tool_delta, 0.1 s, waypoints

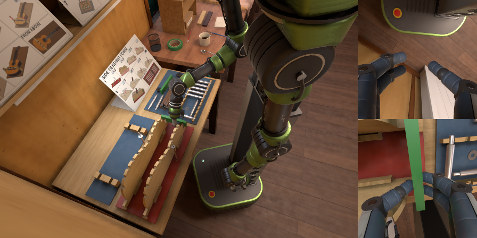R -97 950 629, 4 99 11, 37 -12 92, 8, tips 0 -13 144, 12 13 146, -12 13 146. L 212 1185 323, 0 100 0, 98 0 18, 34, tips 0 26 146, 12 -25 147, -12 -25 147. Base. Camera 1846, -8 83 56, 99 10 0

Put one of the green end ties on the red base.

R499499511500500500492t500519491i500483493m500483493 L501500501500500501501t500500500i500500500m500500500 B500501500
